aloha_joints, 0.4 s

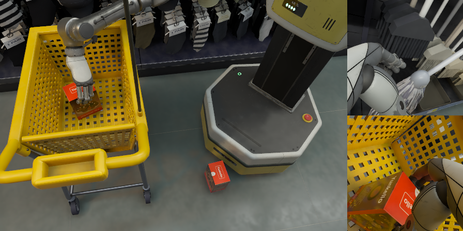R joints 14 45 -1 81 74 -69 -84, 605 -518 519, 32 -15 -94, 32 95 -4, 68, tips 11 6 134, 25 90 135, 6 91 136, -11 90 131. L joints -12 25 12 114 37 -47 61, 537 448 594, 54 -62 -57, -70 -70 9, 104, tips 9 10 133, 25 -112 135, 6 -113 135, -11 -113 131. Torso joints 509. Camera 863 119 1426, -39 -30 -87, -65 76 4
[-0.208, 0.436, 0.211, 1.998, 0.652, -0.820, 1.072, 1.00, 0.009, 0.010, 0.133, 0.025, -0.112, 0.135, 0.006, -0.113, 0.135, -0.011, -0.113, 0.131, 0.241, 0.781, -0.014, 1.408, 1.289, -1.212, -1.472, 0.66, 0.011, 0.006, 0.134, 0.025, 0.090, 0.135, 0.006, 0.091, 0.136, -0.011, 0.090, 0.131, 0.509]

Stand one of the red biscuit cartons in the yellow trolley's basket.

[-0.207, 0.436, 0.211, 1.998, 0.652, -0.820, 1.072, 1.00, 0.009, 0.010, 0.133, 0.025, -0.112, 0.135, 0.006, -0.113, 0.135, -0.011, -0.113, 0.131, 0.241, 0.783, -0.013, 1.407, 1.291, -1.214, -1.472, 0.70, 0.011, 0.004, 0.134, 0.025, 0.093, 0.135, 0.007, 0.093, 0.136, -0.011, 0.093, 0.131, 0.509]
